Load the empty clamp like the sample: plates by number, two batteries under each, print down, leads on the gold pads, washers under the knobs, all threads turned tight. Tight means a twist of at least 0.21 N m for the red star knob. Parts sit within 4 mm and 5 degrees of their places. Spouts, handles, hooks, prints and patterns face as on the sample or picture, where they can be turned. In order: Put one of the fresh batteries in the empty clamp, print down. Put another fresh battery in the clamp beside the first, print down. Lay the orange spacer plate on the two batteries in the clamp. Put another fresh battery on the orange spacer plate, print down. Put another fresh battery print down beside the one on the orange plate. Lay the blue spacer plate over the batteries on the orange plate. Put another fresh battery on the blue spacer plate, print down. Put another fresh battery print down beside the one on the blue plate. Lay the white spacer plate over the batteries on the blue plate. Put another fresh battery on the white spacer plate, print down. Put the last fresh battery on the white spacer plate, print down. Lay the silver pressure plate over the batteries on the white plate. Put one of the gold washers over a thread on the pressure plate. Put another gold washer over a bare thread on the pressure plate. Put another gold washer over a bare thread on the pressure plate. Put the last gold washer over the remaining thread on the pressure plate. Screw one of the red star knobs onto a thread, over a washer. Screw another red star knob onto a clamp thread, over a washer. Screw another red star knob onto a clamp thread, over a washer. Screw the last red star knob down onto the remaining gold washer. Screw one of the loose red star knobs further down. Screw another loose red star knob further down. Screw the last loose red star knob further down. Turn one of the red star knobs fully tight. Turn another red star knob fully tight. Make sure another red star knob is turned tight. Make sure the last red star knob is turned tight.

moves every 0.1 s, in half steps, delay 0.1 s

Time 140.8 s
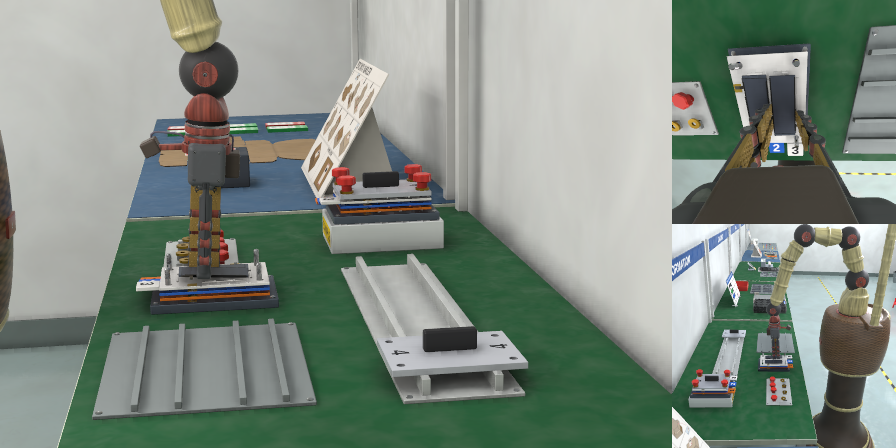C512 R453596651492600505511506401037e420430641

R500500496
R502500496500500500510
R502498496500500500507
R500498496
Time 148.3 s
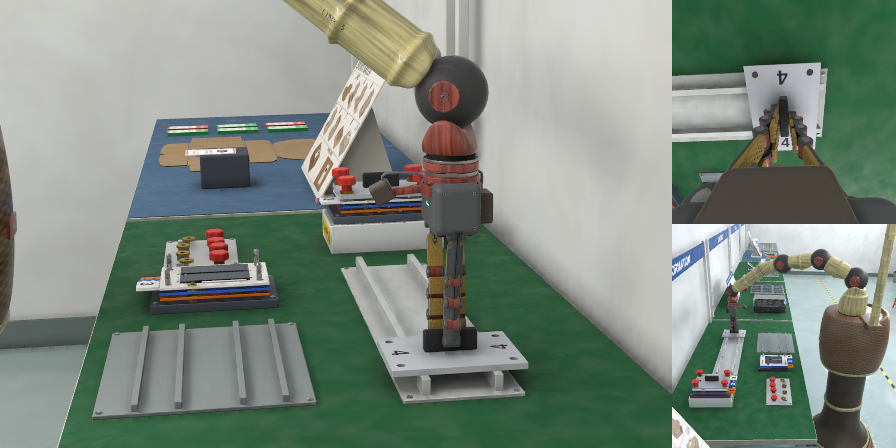C512 R533596569499600500511500401014e447473597

R487428513
R470428532
R452448551
R437474572
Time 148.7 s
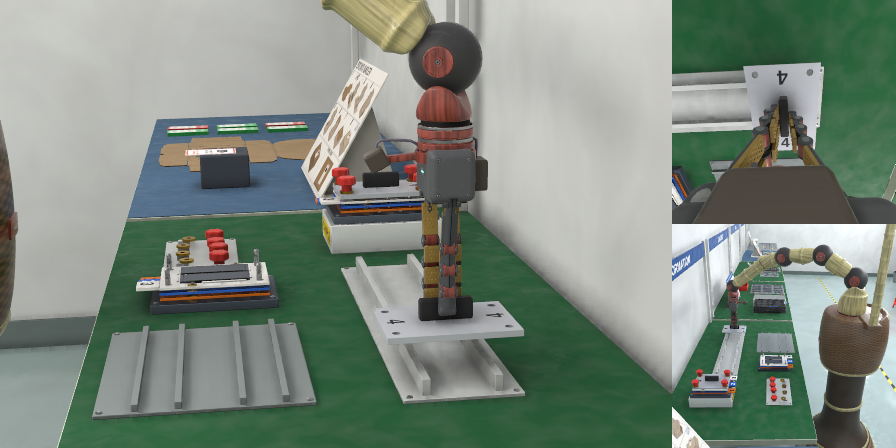C512 R531585572500600500511500401014e444461599

R428488583e477450542
R422494587e473454542
R420494589e473460542
R420492587
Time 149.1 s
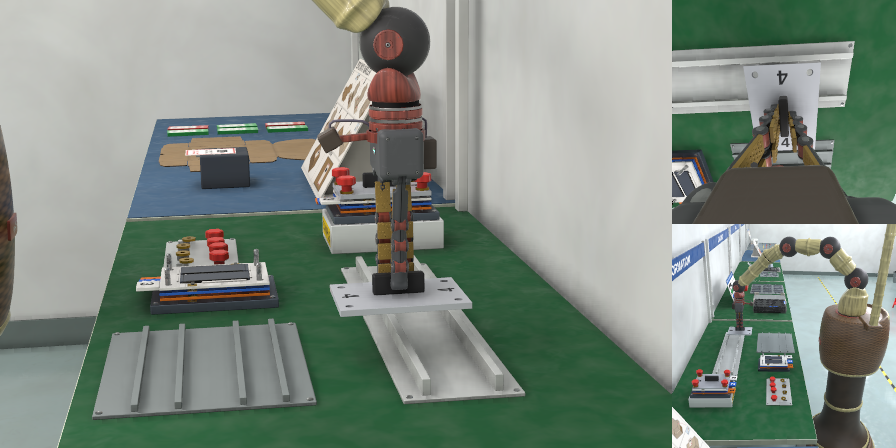C512 R517583588500600500511500401014e438446607

R420494589
R420494589
R422492589500500502500
R420494589
